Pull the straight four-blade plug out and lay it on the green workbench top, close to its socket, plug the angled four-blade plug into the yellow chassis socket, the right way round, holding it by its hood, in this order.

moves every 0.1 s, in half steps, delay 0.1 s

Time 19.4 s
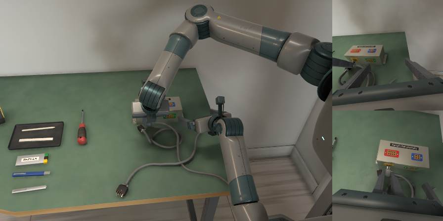C542 R490711465493589545599500514020e535619502 L536704471470553579594500535128e575698340

R501498513
R501498513
R500498516503500501500
R500500519
R500500519505502501500
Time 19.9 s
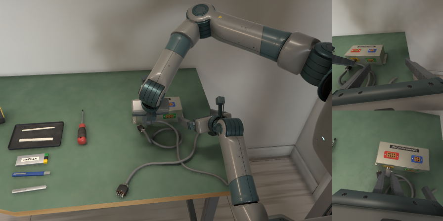C542 R490711467493589545599500515020e537619504 L536704470470553579594500535128e575698340

R499500522
R500500523
R500502528
hold
R501502521 L502498499
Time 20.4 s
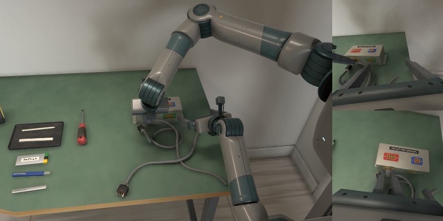C542 R490711469493589545599500514020e538619505 L536704471470553579594500535128e575698340

R501502521507502500500
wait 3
R500500516
R500500512505500501500
R501500506503500501500
R501498502
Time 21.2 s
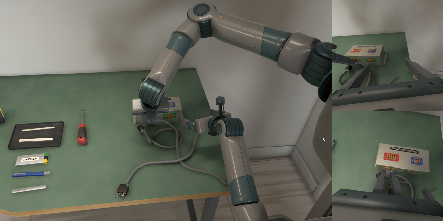C542 R490711469494589545599500515020e538619505 L536704470470553579594500535128e575698340

R502498499 L503498501
R501496495501500502500
hold
R501496495
R500496493
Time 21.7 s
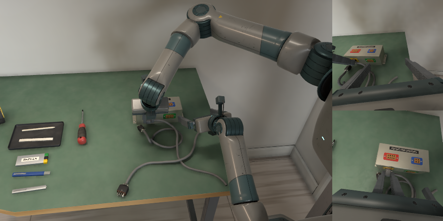C542 R490711469494589545599500514020e537619504 L537704471470553579594500535128e575698340

hold
L501498497
hold
L501498497
R501496495 L502498499
hold
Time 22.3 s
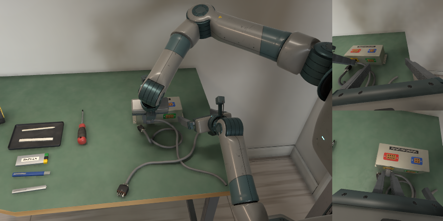C542 R490711469494589546599500514020e537619504 L536704471470553579594500535128e575698340

hold
R501496497498500501524
R501496497500500500500
R500496500 L503498498
R502496499 L504494495
R505484492 L508482486
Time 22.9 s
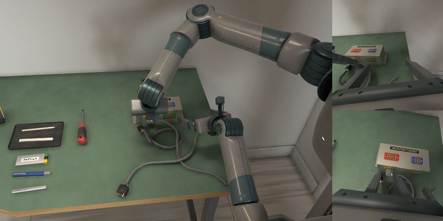C542 R489711468494589546599500514044e537619504 L536704471470553579594500535128e575698340

R507470480501500502503 L513464471
R505450465503498501500 L517448458
R501438455505496501513 L521438448
R494426443511492503500e467466452 L521434446
R487420435519488505514e456460430 L521434446e480484470
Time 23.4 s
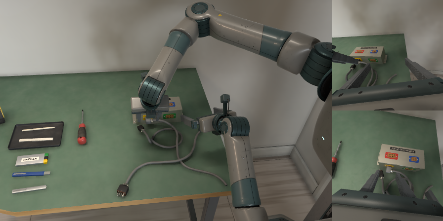C542 R490703463493588547599500515060e535617502 L539696464470553579594500535128e574698336

R480418431525484506500e451458417 L522438450
R476422433526484505506e452464412 L520446456
R478430443524484505500e461462419 L512460470
R483444456519488505500e471460431
R493466472
